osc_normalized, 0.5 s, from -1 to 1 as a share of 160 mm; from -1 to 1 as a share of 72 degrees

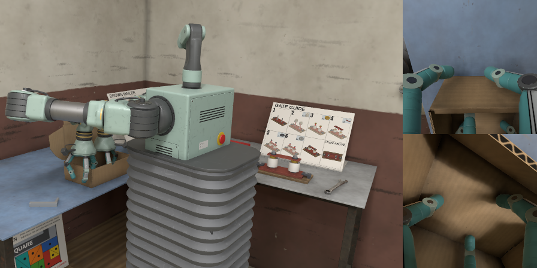R 460 -5 17, 0 1 -100, -9 100 1, 85, tips 0 -50 146, 43 25 146, -43 25 147. L 413 146 40, 1 8 -100, 82 57 6, 54, tips 0 32 145, 30 -17 145, -33 -20 146. Base. Camera -713 1006 590, 54 -80 -25, -82 -57 6

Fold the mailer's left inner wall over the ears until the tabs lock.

[0.000, 0.000, 0.000, 0.000, 0.000, 0.000, -0.25, 0.000, 0.007, 0.004, 0.000, 0.000, 0.000, 0.000, 0.000, 0.000, 0.009, -0.023, 0.008, -0.008, 0.011, -0.002, 0.59, 0.000, -0.020, 0.000, -0.022, 0.005, 0.001, 0.022, 0.013, -0.003, 0.000, 0.000, 0.000]
